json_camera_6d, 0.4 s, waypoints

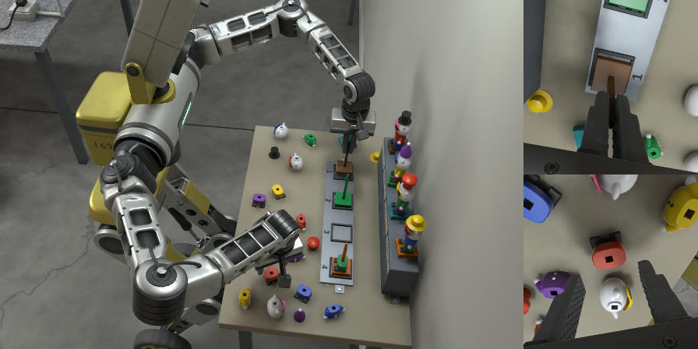R 24 212 1201, -8 50 86, -93 28 -25, 51. L 233 -71 1382, 0 65 76, -99 -9 8, 6. Base. Camera 1110, 0 -65 -76
{"right": {"position": [0.024, 0.212, 1.201], "rotation": [0.368, 0.818, -0.441, -0.927, 0.284, -0.246], "gripper": 0.051}, "left": {"position": [0.233, -0.071, 1.382], "rotation": [-0.124, 0.752, -0.648, -0.992, -0.094, 0.080], "gripper": 0.006}, "base": [0.000, 0.000, 0.000]}

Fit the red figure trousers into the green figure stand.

{"right": {"position": [0.024, 0.226, 1.217], "rotation": [0.375, 0.816, -0.440, -0.924, 0.290, -0.250], "gripper": 0.051}, "left": {"position": [0.233, -0.067, 1.387], "rotation": [-0.115, 0.753, -0.648, -0.993, -0.088, 0.074], "gripper": 0.000}, "base": [0.000, 0.000, 0.000]}
